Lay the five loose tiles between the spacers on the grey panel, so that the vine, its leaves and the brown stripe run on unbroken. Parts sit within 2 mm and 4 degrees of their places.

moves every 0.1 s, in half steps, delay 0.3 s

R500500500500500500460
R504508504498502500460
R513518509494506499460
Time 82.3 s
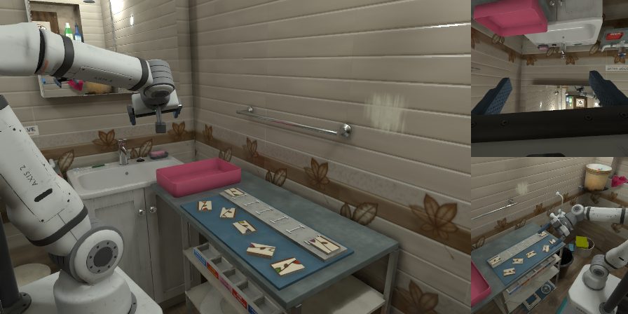C516 R441535483475552582407510465110e399492362

R526540519488508497467
R539564528484510498500
R550582537482512498500
R555588540482514498500
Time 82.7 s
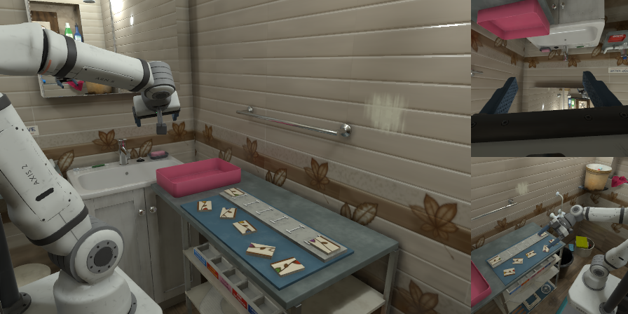C516 R444539484478555580406509468083e402491364

R555590540482514498500
R557592540482514498500
R557590540482514498500
R557590540482514498500
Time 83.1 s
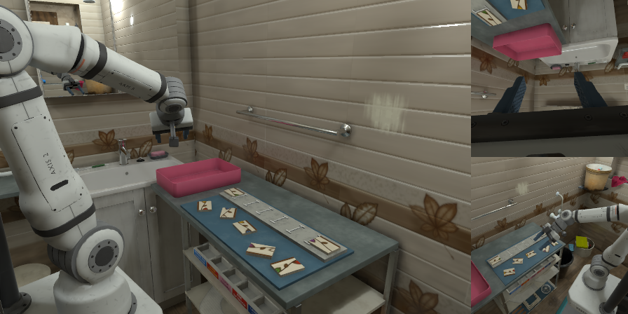C516 R454556492486566574403507475068e412486377

R555590538482514498500
R557590540480516500500
R557590540480516500500
R557590540482514500500
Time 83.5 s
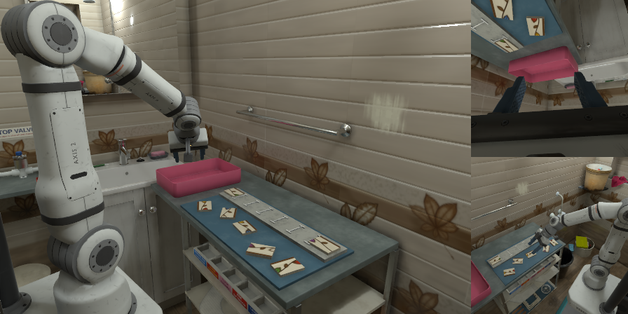C516 R466575500493575565401505484068e425484395

R555590538482514500500
R555590538482514502500
R555590540482516502500
R557590540482516502500
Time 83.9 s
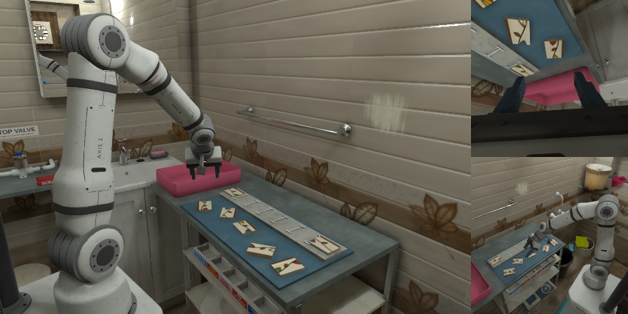C516 R476592507498583556400503492068e435485410

R552584536482514502500
R548576533482514502500
R537558524484514502500
R524538515488512501500
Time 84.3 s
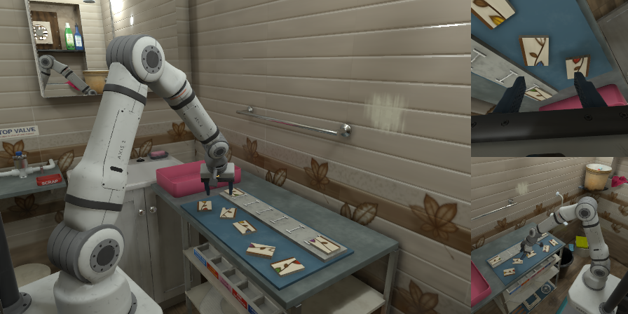C516 R487610515502589545400501502068e447493429

R511518507492508501500
hold
R500500500500500500500
hold
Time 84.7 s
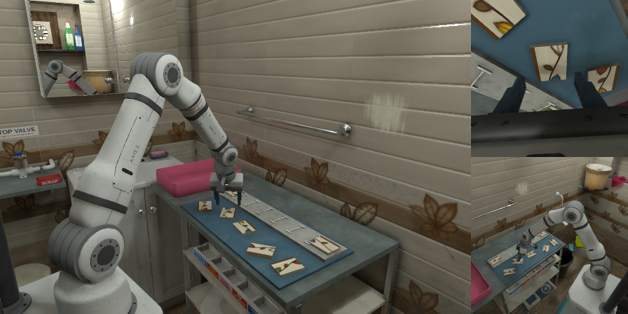C516 R494622520504594534401500511068e455502442

hold
R500502502
R496520504
R493538509498498502500
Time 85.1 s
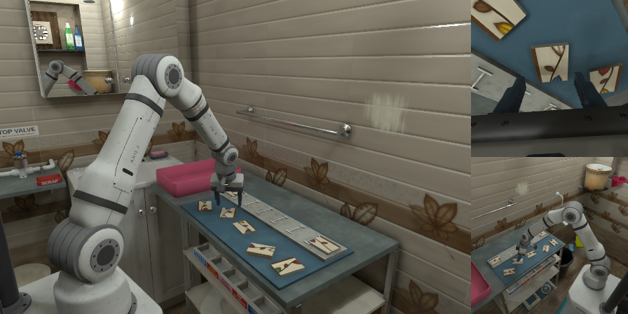C516 R494622520504594534401500511068e455502442

R493544513
R500538514
R501526510
R501516506
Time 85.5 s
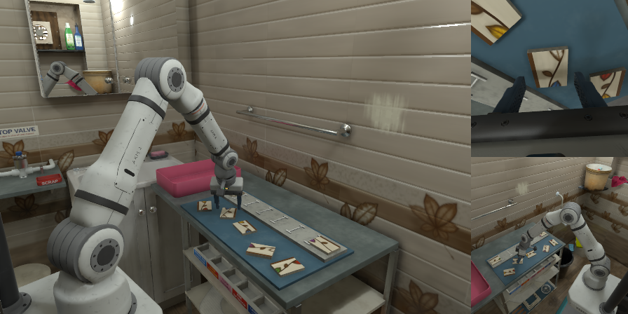C516 R493627521503594534401499511068e456504445

R500508502
hold
hold
R500498500500500500479
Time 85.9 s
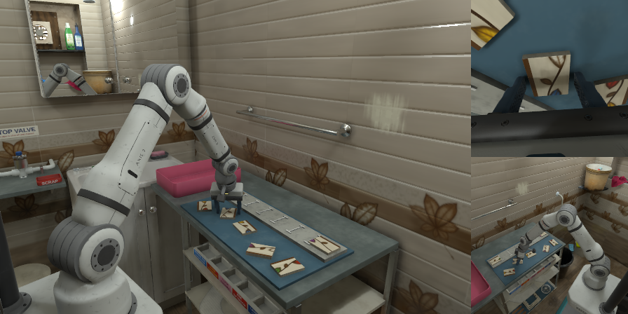C516 R493632523503594533401499511068e458508449

hold
hold
hold
hold
hold
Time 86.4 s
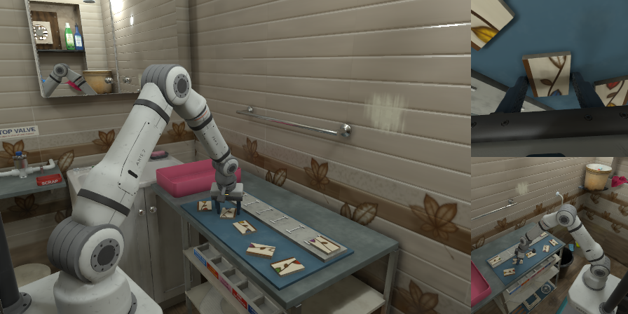C516 R493632523503594534401499511056e458508449

hold
R500500500500500500490
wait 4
R500478498
R502456498
R511442491500492498500
R526444483500484500500
R553458470500476500500
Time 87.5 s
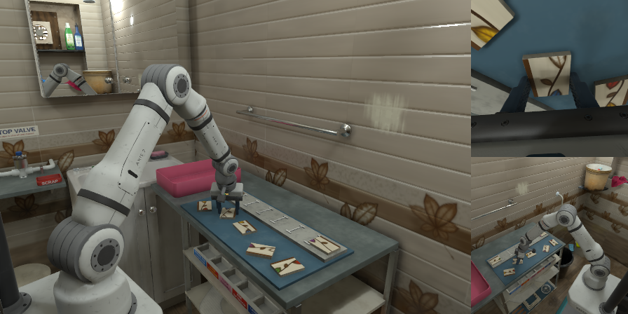C516 R493631523503594533401499511055e458507449

R576474457500472500500
R589490450500470500500
R595498447500468500500
R595500447500468500500
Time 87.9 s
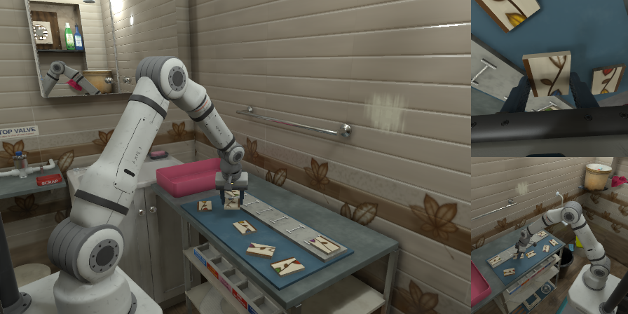C516 R498620520500594534400499501055e458503442

R595500445500470500500
R595504445498470500500
R595512447498468498500
R585522452500468498500
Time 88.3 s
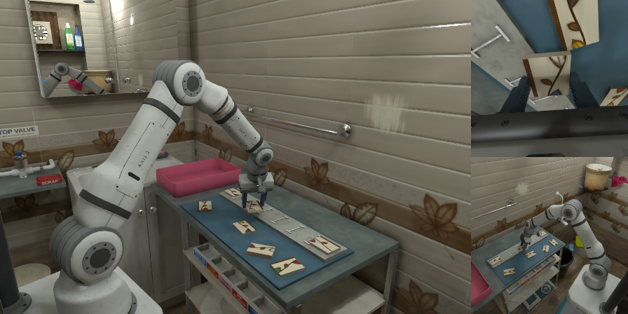C516 R517619510492594533402499478055e469506438

R572526458500470500500
R551522470500476500500
R534514482500482500500
R515506492500490500500
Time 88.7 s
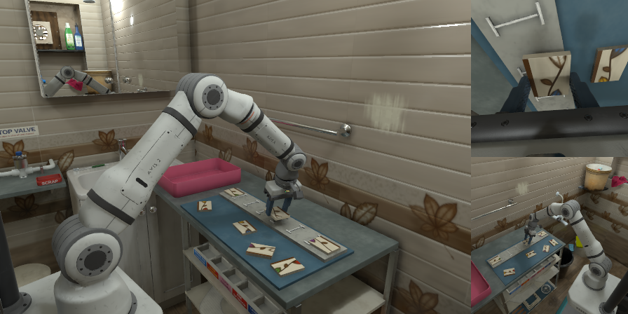C516 R538622498484594530411499455055e485516435

hold
hold
hold
hold
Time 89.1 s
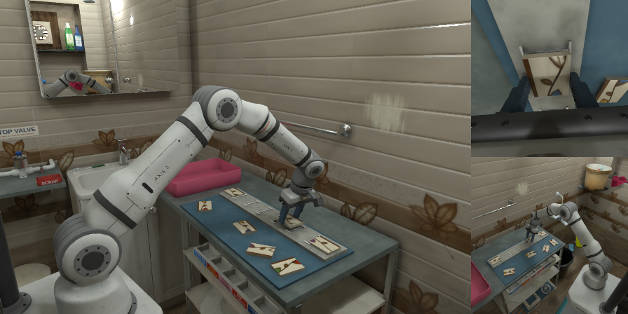C516 R544625495480594528416499445055e489520435

R495504509500500498500
R490508517
R490514515
R496516504
R500514498
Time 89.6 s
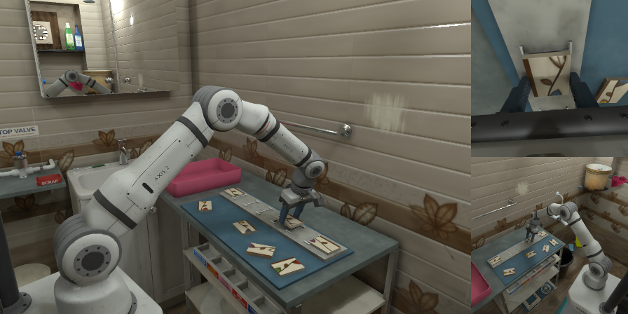C516 R543625496481594528416499445055e489520436

R500512500
hold
R500502500
hold
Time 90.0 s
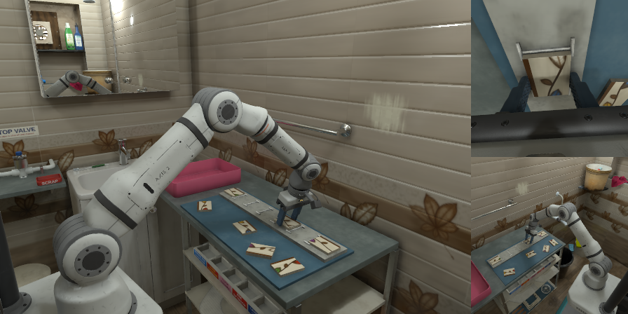C516 R542628497481594528416499445055e489522437

hold
R500502500500500500513
hold
hold
hold
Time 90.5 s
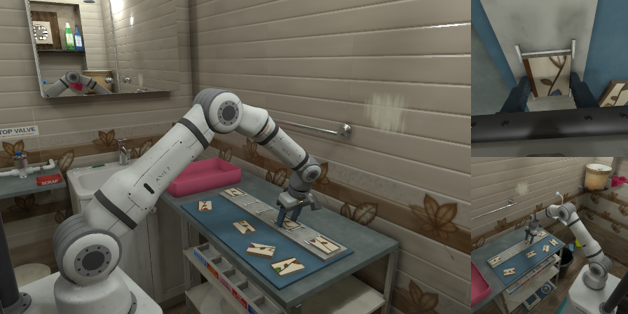C516 R542629497480594528416499445055e489522437

hold
hold
R500490500
R500472500
R497458494498496496500
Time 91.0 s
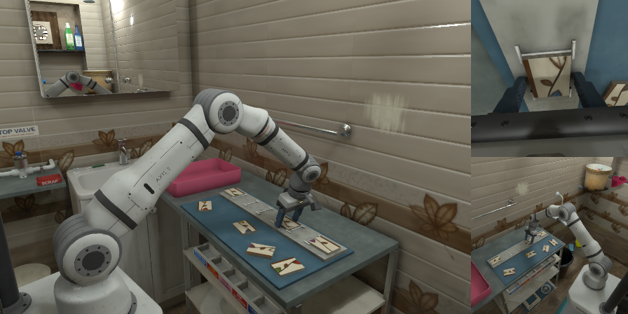C516 R542629497480594528416499445068e489522437

R491458487491490493500
R481468476487484489500
R472480463483480488500
R462490452480476484500
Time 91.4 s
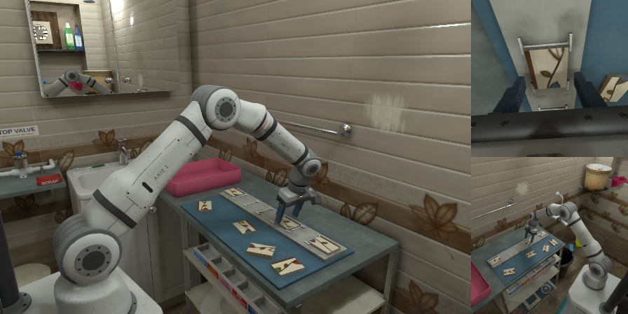C516 R542622496482595526418500443068e486518436

R458496444480474482500
R458500444480474480500
R460500444482476480500
R460500444482476480500
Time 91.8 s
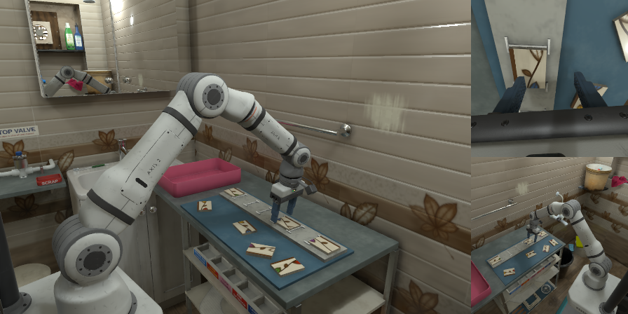C516 R536620489488598513427500432068e481512435

R457500442483476478500
R458502444483474478500
R458504444485474477500
R460512448485476477500
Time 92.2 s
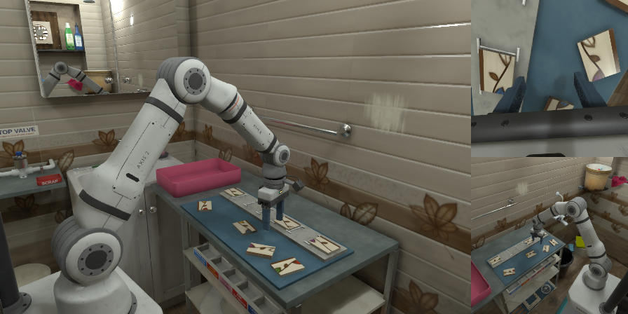C516 R527620475504600498442500419068e469502430

R464518452487476475500
R472518463489478477500
R481514476492482483500
R491506487495488489500
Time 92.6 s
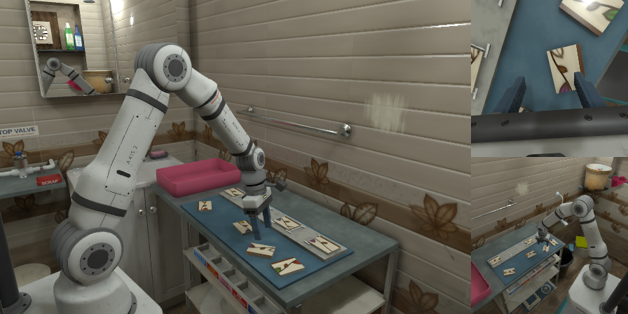C516 R518622465521597490457500410068e460496427

hold
R500500498
hold
hold
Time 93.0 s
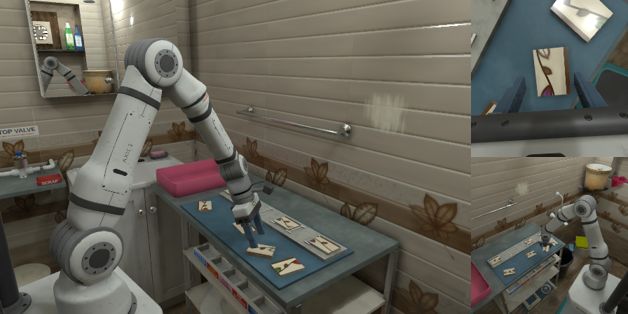C516 R516624461531594489466500406068e457495426

R504514496500500502500
R507526491500500504500
R511534491
R510530495
R506524497
R504516500
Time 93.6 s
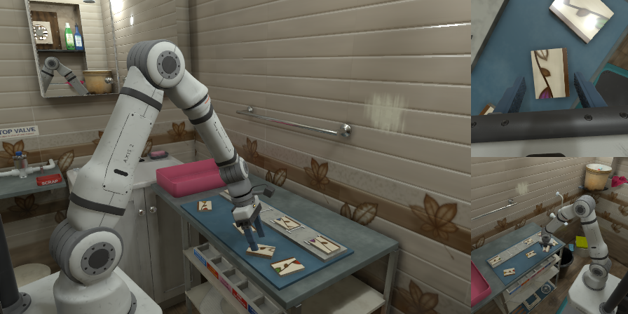C516 R517627460529595489466500406068e460497428

hold
hold
hold
R502500500500500500479
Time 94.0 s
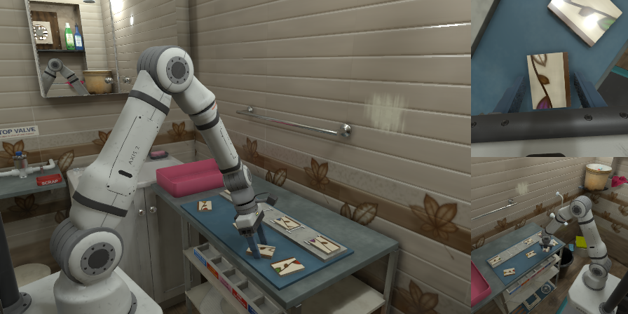C516 R518632459529595489466500406068e463499430

hold
hold
hold
R500500500
hold
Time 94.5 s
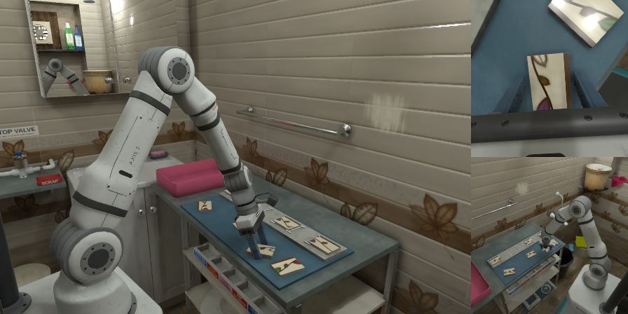C516 R518632459529595489466500406060e463499430

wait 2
R500476500
R500454500500498500500
R502442500500490500500
R504448502500480500500
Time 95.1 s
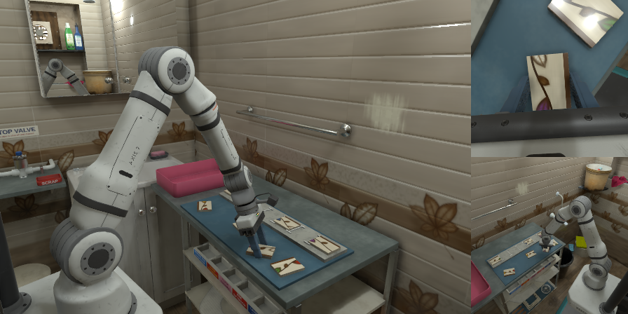C516 R518632459529595489466500406055e463499430

R513464507500470500500
R517482508498464500500
R521494510498460498500
R521498512500460498500
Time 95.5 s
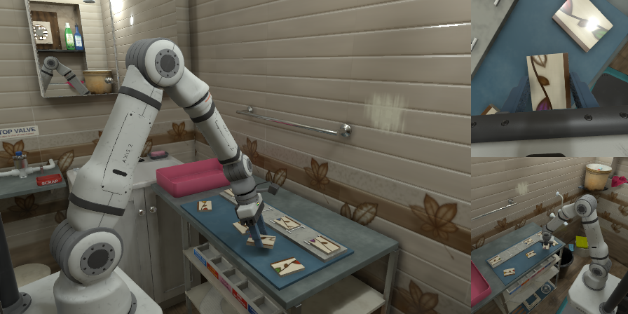C516 R519621460530595492475500403055e457494423

R521498512500460500500
R521498512500460500500
R521500512500458500500
R521500512500458498500
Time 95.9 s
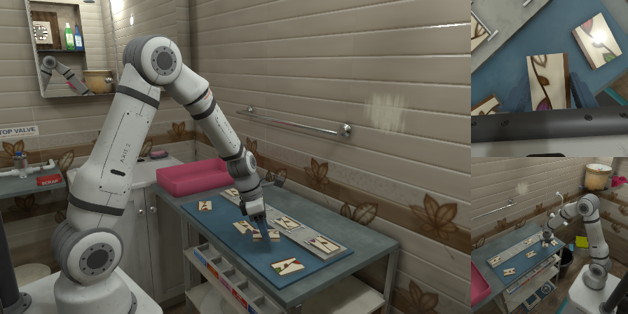C516 R523620462531595500503499400055e458494422

R521498512500458498500
R521498512500460500500
R521498510500460500500
R521500512500458500500
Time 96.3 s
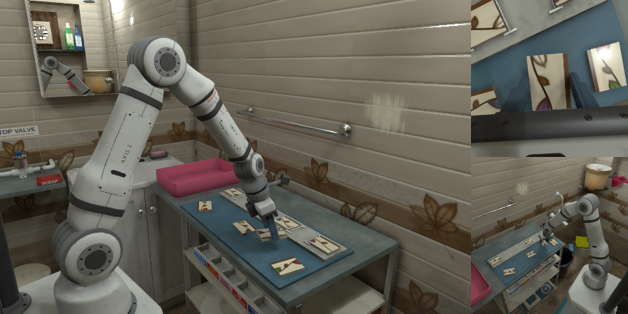C516 R528620465530595510532500405055e461495421

R521500512500458500500
R519498512500458500500
R521498512500458498500
R519500512500458498500
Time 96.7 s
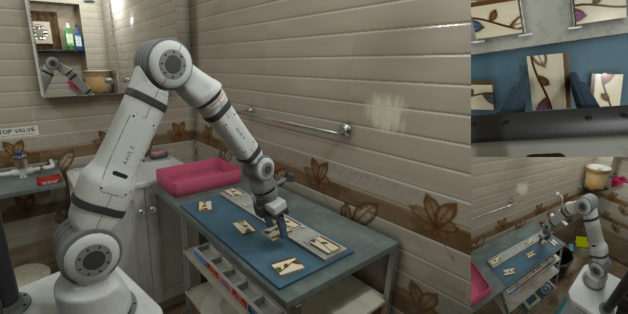C516 R532620467526595518557500418055e465496420

R521500512500458500500
R521498510500458500500
R521498510500458500500
R521498512500458498500
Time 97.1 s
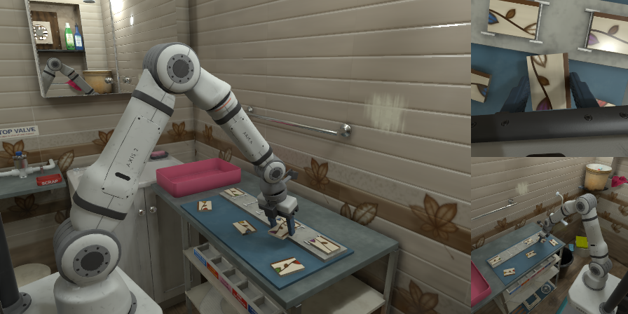C516 R536620470520595525578500438055e469498420

R521500512500458500500
R521500512500460500500
R521500510500460500500
R521498510500460498500
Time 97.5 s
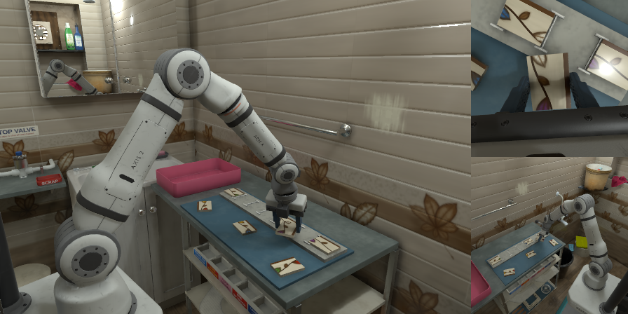C516 R541620472511595530593500464055e474502421

R519498510500458500500
R519500512498458500500
R521500512498460500500
R521500512500460500500
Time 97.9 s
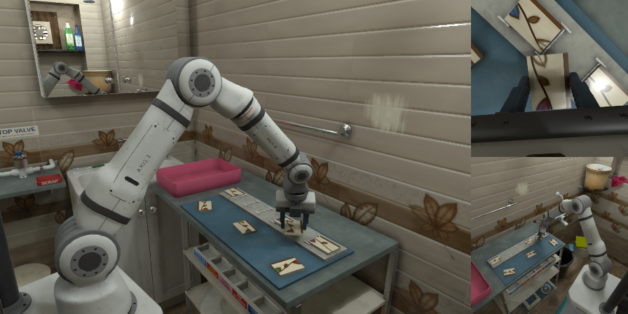C516 R545620474503595532600500492055e480506422

R521504512500460500500
R521510510500460500500
R519518510500460500500
R517522508500460500500
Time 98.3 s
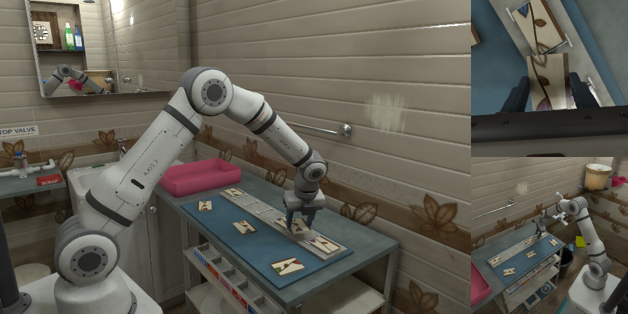C516 R549620477492595531598501521055e486512424

R513518507500468500500
R508512503500476500500
hold
R500500500
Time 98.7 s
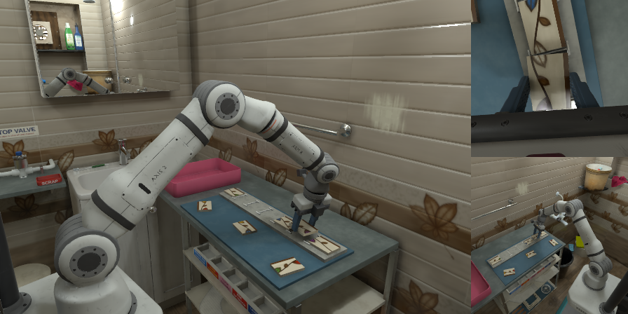C516 R553624479484595528588501548055e492519427

R498498500500500500500
hold
R500500500
R500504502
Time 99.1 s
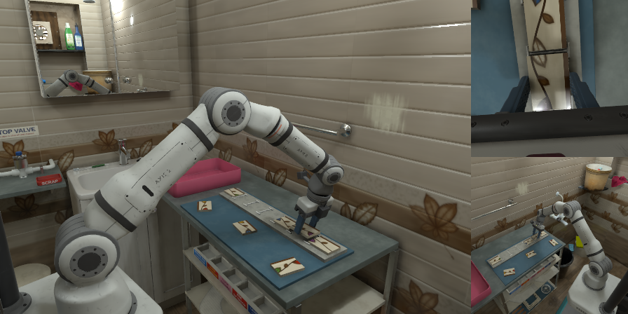C516 R554625479482595527584501554055e493520428

R500510504
R500514504
R500516502
R500516500
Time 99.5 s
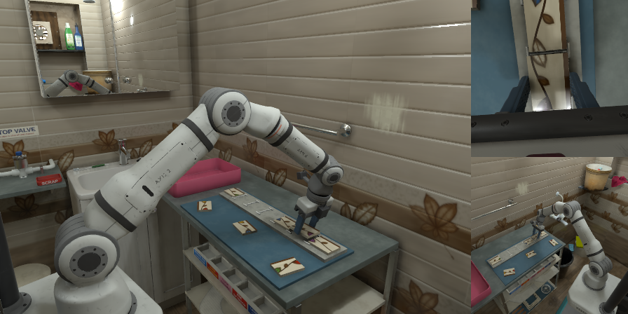C516 R554626480482595527584501554055e494521428

R498512500
R500506500
hold
hold
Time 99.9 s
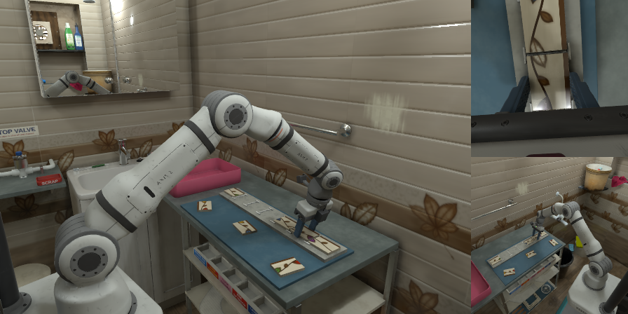C516 R554629480481595527584501554055e495522429

R500502500502498500513
hold
R500502500500500498500
hold
R498502500500500500500
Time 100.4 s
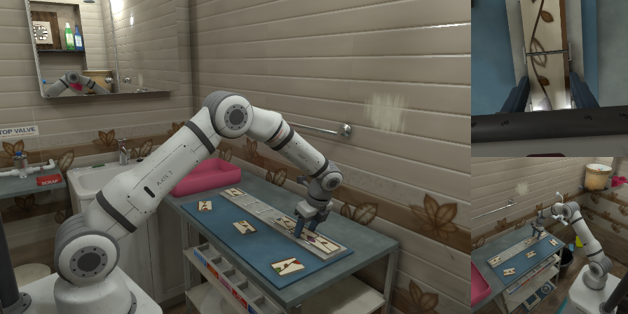C516 R554629480481594527583501555057e495523429

hold
R500492500
R500474500
R492458501
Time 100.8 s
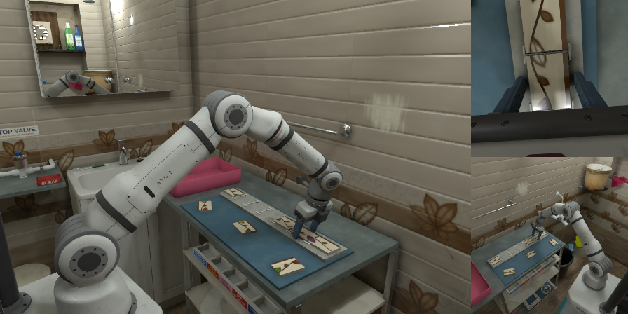C516 R554629480482595527584501555068e495522429

R478454504500502500500
R453464513500506500500
R428478524502508500500
R405490531502506500500
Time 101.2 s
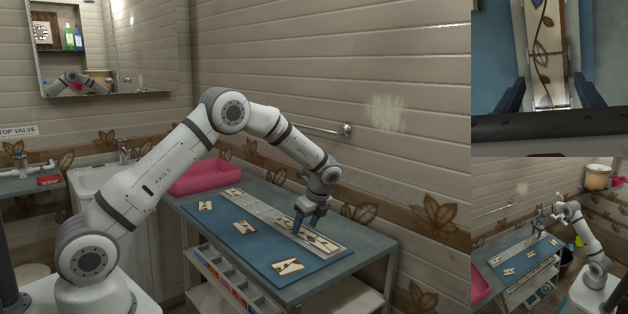C516 R552623480482595527584501554068e492519428

R397496531502506500500
R395502534500508500500
R393506534500508502500
R397514531502508502500
